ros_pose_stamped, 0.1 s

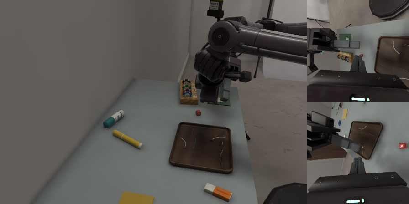R 529 164 110, 0 77 -64, 37 -59 -72, 1. L 570 182 118, -7 -70 -72, 6 71 -70, 1. Camera 591 947 462, 19 -87 -44, -98 -22 0
right_pose: {position: {x: 0.5291, y: 0.1642, z: 0.1096}, orientation: {x: -0.889, y: -0.169, z: -0.078, w: 0.418}}
right_gripper: {position: 0.0010}
left_pose: {position: {x: 0.5702, y: 0.1821, z: 0.1184}, orientation: {x: -0.040, y: -0.925, z: 0.376, w: 0.019}}
left_gripper: {position: 0.0007}

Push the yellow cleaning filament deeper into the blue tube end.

right_pose: {position: {x: 0.5285, y: 0.1649, z: 0.1088}, orientation: {x: -0.891, y: -0.152, z: -0.101, w: 0.416}}
right_gripper: {position: 0.0049}
left_pose: {position: {x: 0.5700, y: 0.1822, z: 0.1178}, orientation: {x: -0.003, y: -0.923, z: 0.383, w: 0.021}}
left_gripper: {position: 0.0050}
